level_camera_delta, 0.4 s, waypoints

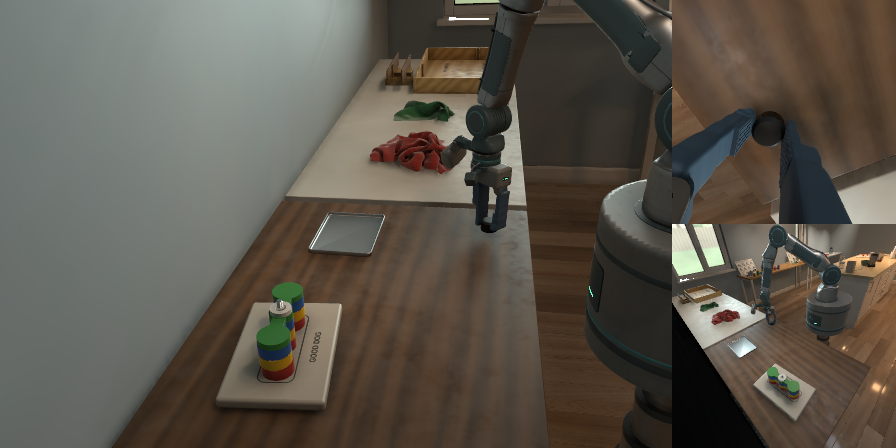R 310 694 1348, 0 100 -1, -56 0 83, 36. Base. Camera 725, -3 45 89, 100 6 0

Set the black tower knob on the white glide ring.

R452470454500431500488 B500500500
